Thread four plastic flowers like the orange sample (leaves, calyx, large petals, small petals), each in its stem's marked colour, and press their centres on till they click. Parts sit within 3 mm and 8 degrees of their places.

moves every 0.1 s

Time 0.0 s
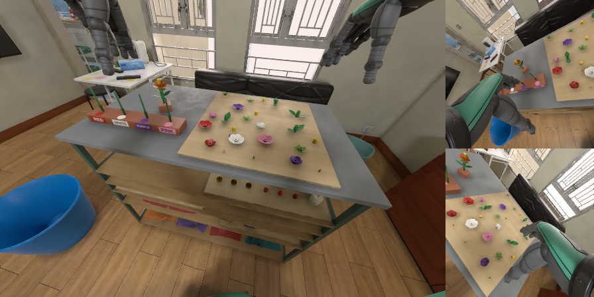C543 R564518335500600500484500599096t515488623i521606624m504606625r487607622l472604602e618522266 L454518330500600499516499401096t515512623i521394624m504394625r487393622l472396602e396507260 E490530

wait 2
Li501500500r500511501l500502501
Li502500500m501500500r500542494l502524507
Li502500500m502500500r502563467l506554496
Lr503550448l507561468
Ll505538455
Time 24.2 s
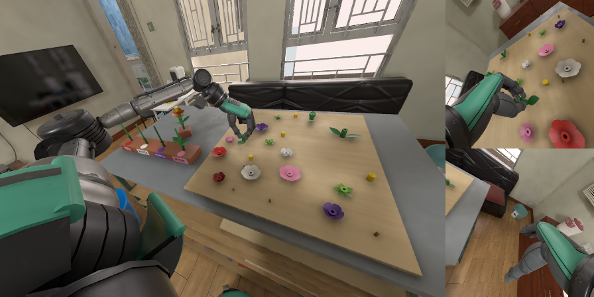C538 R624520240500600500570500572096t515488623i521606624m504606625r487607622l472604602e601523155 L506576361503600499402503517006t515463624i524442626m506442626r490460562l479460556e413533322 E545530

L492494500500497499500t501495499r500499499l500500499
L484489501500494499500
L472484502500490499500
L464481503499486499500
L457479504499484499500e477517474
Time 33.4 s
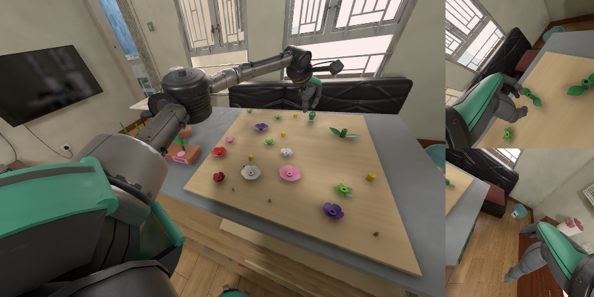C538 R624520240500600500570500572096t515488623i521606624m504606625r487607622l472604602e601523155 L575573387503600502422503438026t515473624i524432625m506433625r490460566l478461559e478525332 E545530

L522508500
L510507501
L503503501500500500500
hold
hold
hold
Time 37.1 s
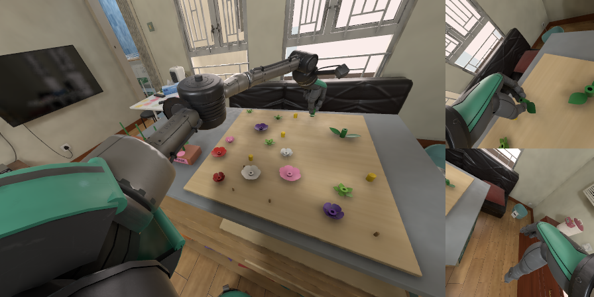C538 R624520240500600500570500572096t515488623i521606624m504606625r487607622l472604602e601523155 L579576389503600502421503438007t515465624i524442625m507444626r490460561l479460555e485529330 E545530

L482492499501499500500
L468490498
L457489497500498500500
L449488497500498500500
L446487497500498500500
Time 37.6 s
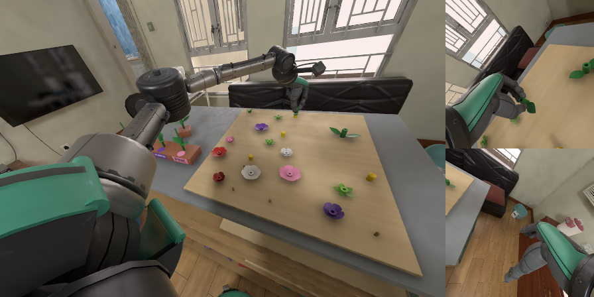C538 R624520240500600500570500572096t515488623i521606624m504606625r487607622l472604602e601523155 L559570388503600504423505436007t515465624i524442625m507444626r490460561l479460555e465523335 E545530

L444487496500498500500
L444487496500498500500e446497496
L444487497500498500500
L444486497500498500500
L443487497
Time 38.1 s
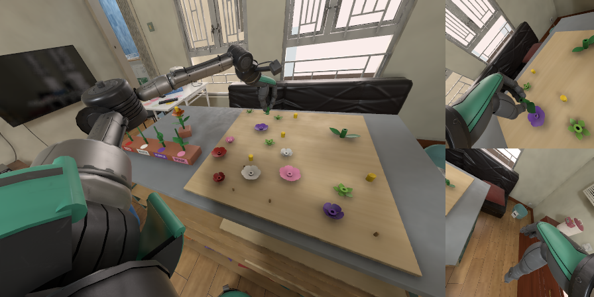C538 R624520240500600500570500572096t515488623i521606624m504606625r487607622l472604602e601523155 L531564386504600505426506433007t515465624i524442625m507444626r490460561l479460555e436524333 E545530

L444487497500498501500
L444487497500498501500
L444486497500498501500
L443487497500498500500t499496499i500501499m500503498r500499499l500500499
L443487497500498500500
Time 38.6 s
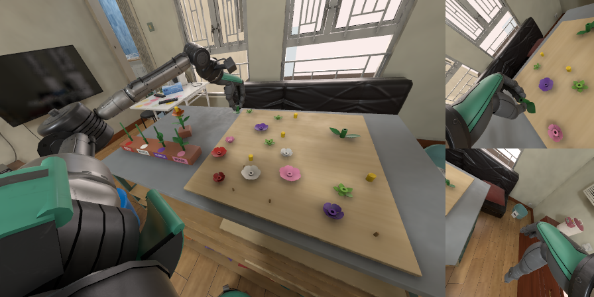C538 R624520240500600500570500572096t515488623i521606624m504606625r487607622l472604602e601523155 L502557385504600506428507431007t515465624i524442625m507445625r490459561l479460555e414530323 E545530

L443487497500498501500
L444487497500498501500
L444486497500498501500e478517477
L444486497500498500500e481517478
L443487497500498500500e484518479
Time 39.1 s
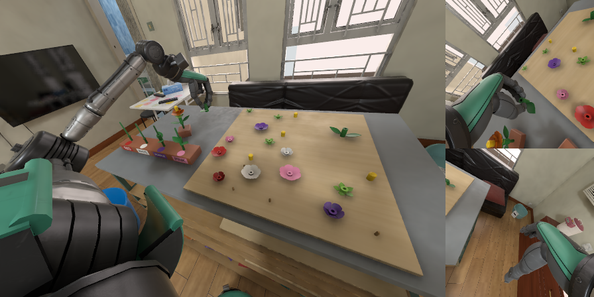C538 R624520240500600500570500572096t515488623i521606624m504606625r487607622l472604602e601523155 L476551383503600507431507428007t515465624i524442625m507445625r490459561l478460555e401539311 E545530

L443486497500498501500e487516481
L444488497500498501500
L444490497500498501500
L444494497500498500500
L443496497500498500500
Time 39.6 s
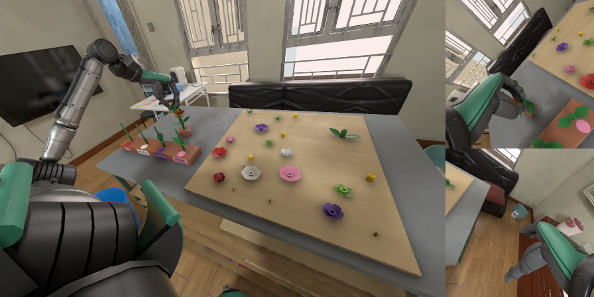C538 R624520241500600500570500572096t515488623i521606624m504606625r487607622l472604602e601523155 L444546382503600508433508426007t515465624i524442625m507445625r490459561l478460555e395547301 E545530

L443498497500498501500
L443499496500498501500e496510489
L444499496500498501500
L445499497500498500500
L451499498500498500500
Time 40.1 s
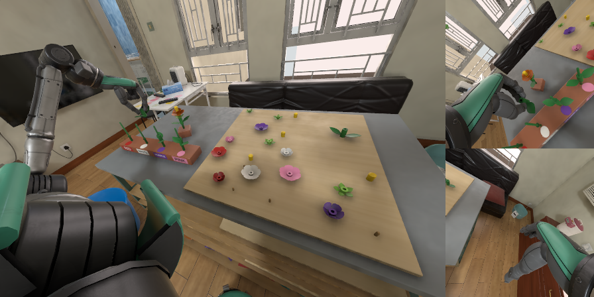C538 R624520240500600500570500572096t515488623i521606624m504606625r487607622l472604602e601523155 L417545380503600508436508424007t515465624i524442625m507445625r490459561l478460555e392550295 E545530

L459501498
L473504498501499501500
L485507499
L494506500500499501500
hold
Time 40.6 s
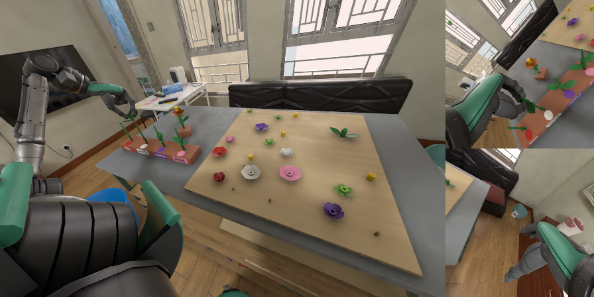C538 R624520240500600500570500572096t515488623i521606624m504606625r487607622l472604602e601523155 L404547380502600509437509423007t515465624i524442625m507445625r490459561l478460555e391551293 E545530

hold
hold
L501501500499500502500
L502504500498500503500
L501506500
L500506500e501504500
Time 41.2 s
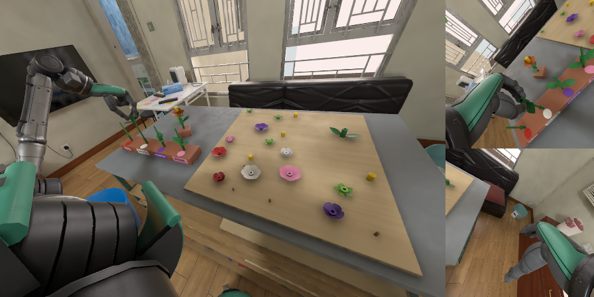C538 R624520240500600500570500572096t515488623i521606624m504606625r487607622l472604602e601523155 L405549380499600507437505422007t515465624i524442625m507445625r490459561l478460555e391551293 E545530

L500505500
L500504500
L500504500
L500504500
L500505500
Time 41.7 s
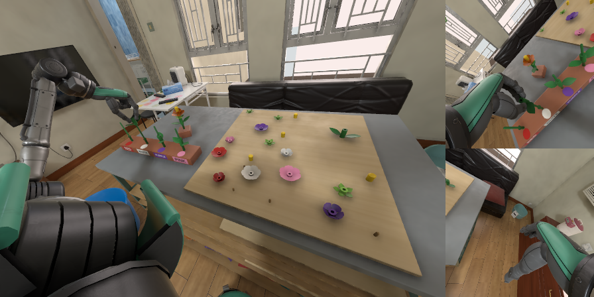C538 R624520240500600500570500572096t515488623i521606624m504606625r487607622l472604602e601523155 L405552380500600507437505422007t515465624i524442625m507445625r490459561l478460555e391552292 E545530

L500506500
L500508499
L500510499
L500513500
L500516500
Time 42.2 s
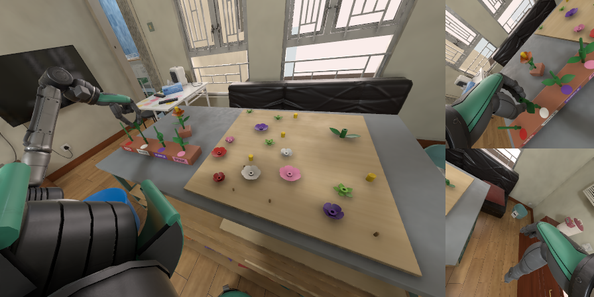C538 R624520240500600500570500572096t515488623i521606624m504606625r487607622l472604602e601523155 L405557380499600507437505422007t515465624i524442625m507445625r490459561l478460555e391554290 E545530

L500521500
L500523500
L500521500e501510494
L500515500t501496499m499503499
L500510500
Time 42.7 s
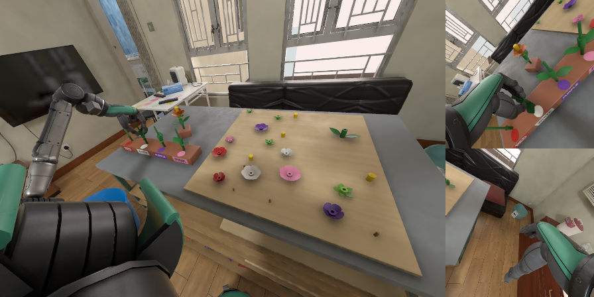C538 R624520240500600500570500572096t515488623i521606624m504606625r487607622l472604602e601523155 L405567380500600507437505422007t515465624i524442625m506445625r490459561l478460555e391558286 E545530

L500506500
L500503499
hold
L500500500
L500500500
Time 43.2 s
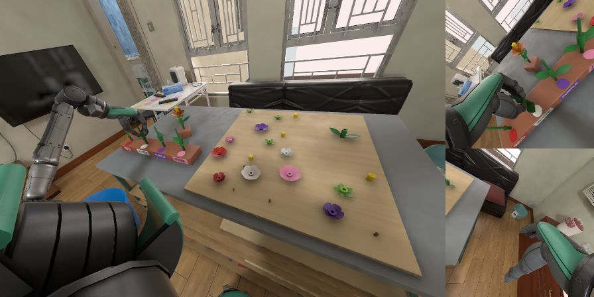C538 R624520240500600500570500572096t515488623i521606624m504606625r487607622l472604602e601523155 L405568380500600507437505422006t515465624i524442625m506445625r490459561l478460555e391559286 E545530

Lt500497499m500502499
Lt500499500i500501500m500501500
Lt500501500i500499500m500499500
Lt500501500i500498500m500498500
Lt500502500i500497500m500498500
Lt500503500i500497500m500497500
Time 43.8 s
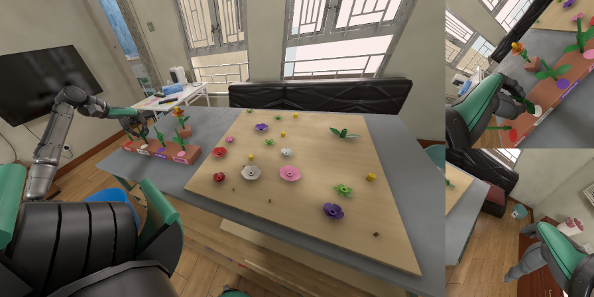C538 R624520240500600500570500572096t515488623i521606624m504606625r487607622l472604602e601523155 L405568380500600507437505422011t515467624i524439625m506443625r490459561l478460555e391559286 E545530

Lt500505500i500496500m500494500r500500501l500500501
Lt500503500m500493500r500500502l500500502
Lt500502500r500501503
Li500499501r500501503l500500502
L500498500r500501503
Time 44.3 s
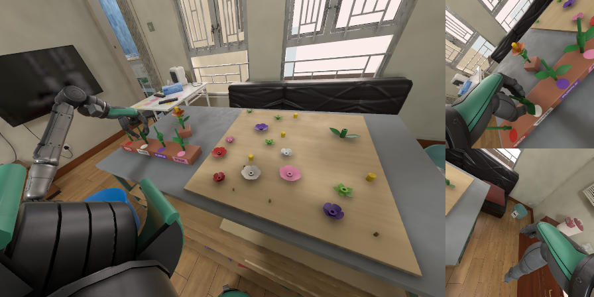C538 R624520240500600500570500572096t515488623i521606624m504606625r487607622l472604602e601523155 L405568380500600507437505422020t515471624i524436625m506436625r491460564l478460557e391559286 E545530

L500491500l500500502
L500481500
L500470500l501501502
L502464500
L508469499e502490513
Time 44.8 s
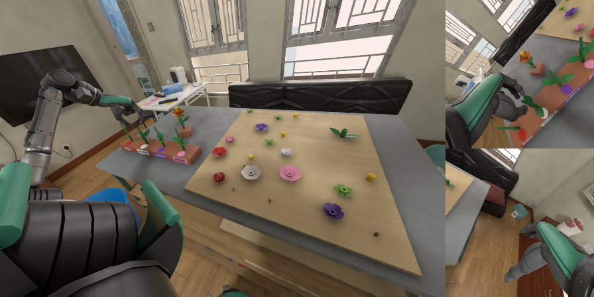C538 R624520240500600500570500572096t515488623i521606624m504606625r487607622l472604602e601523155 L405556380500600507437506422020t515471624i524436626m506435625r491460566l479461560e391554289 E545530

L516478499500501501500t500503500i500497500m500497500e503494512
L530487500
L542492501499502500500
L551496500
L555496500500502499500
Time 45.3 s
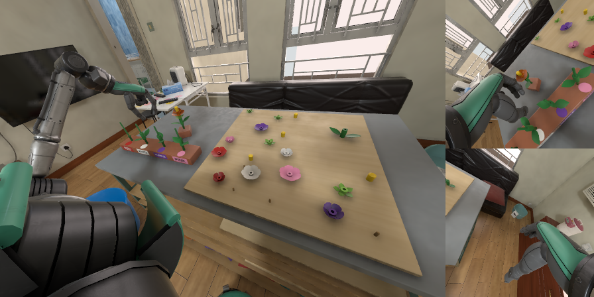C538 R624520240500600500570500572096t515488623i521606624m504606625r487607622l472604602e601523155 L425550380499600506435504424026t515474624i524433626m506432625r491460566l479461560e392551294 E545530

L557496499500502499500
L556497499500502499500e506492515
L556500499500502499500e507492516
L556503499500502499500e507492515
L556507497499502499500e508490516
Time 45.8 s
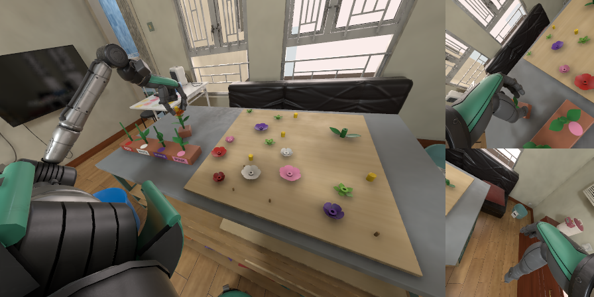C538 R624520240500600500570500572096t515488623i521606624m504606625r487607622l472604602e601523155 L454550379500600506433504426026t515474624i524433626m506432625r491460566l479461560e395547301 E545530

L556508497500502499500
L556510497500502500500
L556509496500502499500
L556509495499502499500
L555508495500502499500
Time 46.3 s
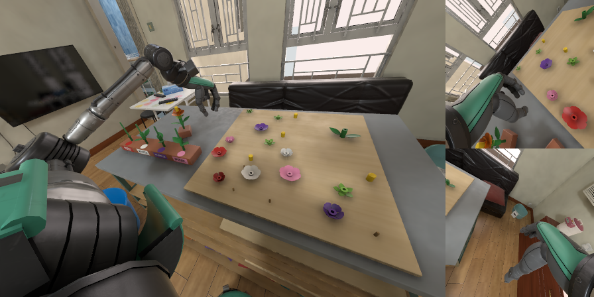C538 R624520240500600500570500572096t515488623i521606624m504606625r487607622l472604602e601523155 L483555377500600505430504429026t515474624i524433626m506432625r491460566l479461560e401539311 E545530

L555508495500502499500
L555509494500502499500
L555509493
L555508492500502499500
L555508492500502499500
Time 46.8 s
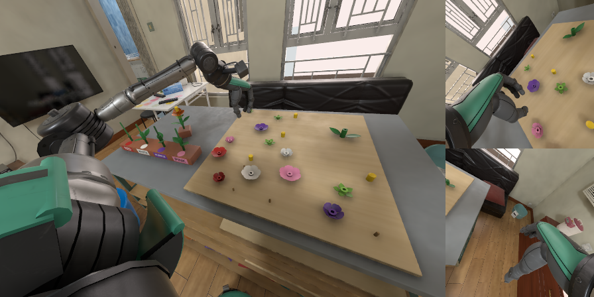C538 R624520240500600500570500572096t515488623i521606624m504606625r487607622l472604602e601523155 L512560373501600504428504431026t515474624i524433626m506432625r491460566l479461560e414531323 E545530

Re499500500 L555509491500502499500e537482520
L555509490500502499500e539481518
L555508490500502499500
L555508489500502500500
L554508489500502500500
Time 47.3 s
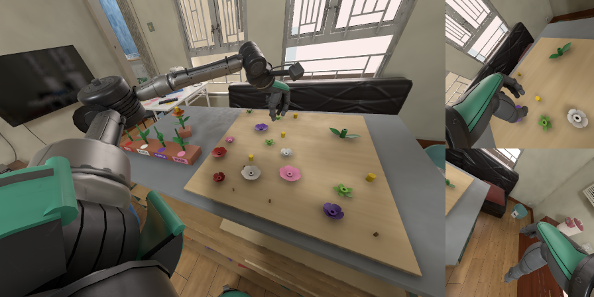C538 R624520240500600500570500572096t515488623i521606624m504606625r487607622l472604602e601523155 L541565368501600503425503434026t515474624i524433626m506432625r491460566l479461560e436522332 E545530

L554508488500502499500
L554508488e549493506
L554509487500502499500e550493502
L554508487500502499500
L554507487500502499500
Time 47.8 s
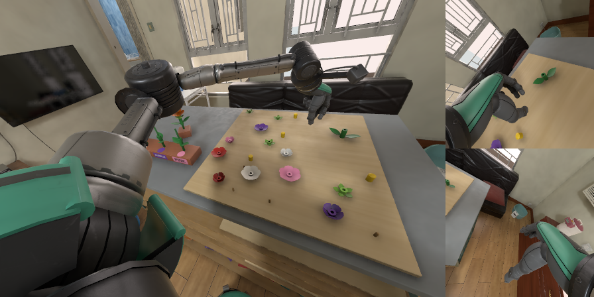C538 R624520241500600500570500572096t515488623i521606624m504606625r487607622l472604602e601523155 L569570361502600503423503436026t515474624i524433626m506432625r491460566l479461560e461519334 E545530

L552509487
L547508489500501499500
L539508491500501499500e536504490
L526507494e525502492
L514507497501501499500
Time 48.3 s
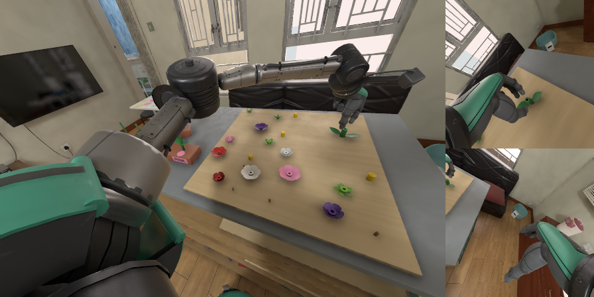C538 R624520240500600500570500572096t515488623i521606624m504606625r487607622l472604602e601523155 L589574356502600502422503437026t515474624i524433626m506432625r491460566l479461560e483521330 E545530

L505504499
hold
hold
hold
L501505502
L501509503
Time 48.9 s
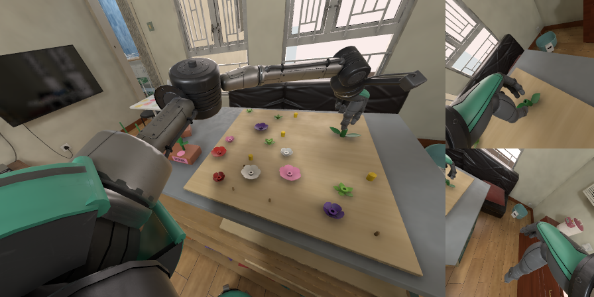C538 R624520240500600500570500572096t515488623i521606624m504606625r487607622l472604602e601523155 L590575356503600503422504438026t515474624i524433626m506432625r491460566l479461560e484522329 E545530

L501512502
L500511501
L500509500
L499506500
hold
